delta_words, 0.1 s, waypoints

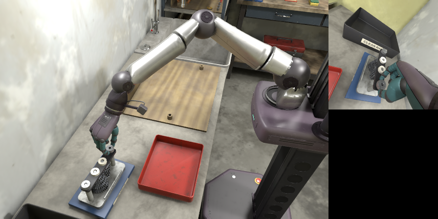R -180 707 561, 0 100 0, -59 0 -81, 12, tips 9 27 125, 20 63 125, 7 45 69, -10 41 62, -22 41 56. Base. Camera 1697, 1 68 73, 100 -1 0

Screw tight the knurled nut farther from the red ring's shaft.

R right 1 tipaway 0 close 12t510514496i497489496m500500501r500500500l500500500 B500500500
